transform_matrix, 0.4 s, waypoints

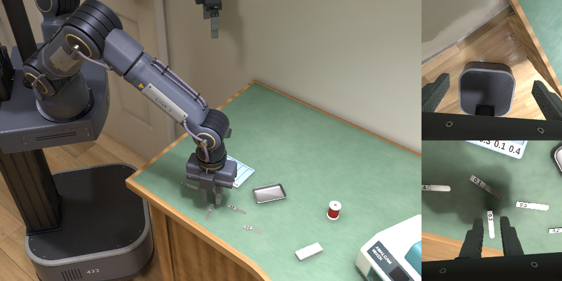R 409 -541 40, 0 0 -100, 87 -49 0, 22. L 519 -4 208, 0 0 -100, 0 -100 0, 110. Camera 268 -1273 926, 14 72 -68, 98 -20 -2
right matrix: 0.490 0.872 0.000 0.409 0.872 -0.490 0.001 -0.541 0.001 0.000 -1.000 0.040; gripper: 0.022
left matrix: 1.000 0.000 -0.001 0.519 0.000 -1.000 0.002 -0.004 -0.001 -0.002 -1.000 0.208; gripper: 0.110

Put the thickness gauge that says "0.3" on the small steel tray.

right matrix: 0.498 0.867 -0.001 0.407 0.867 -0.498 0.002 -0.539 0.001 -0.002 -1.000 0.012
left matrix: 1.000 0.000 0.000 0.519 0.000 -1.000 0.001 -0.004 0.000 -0.001 -1.000 0.208
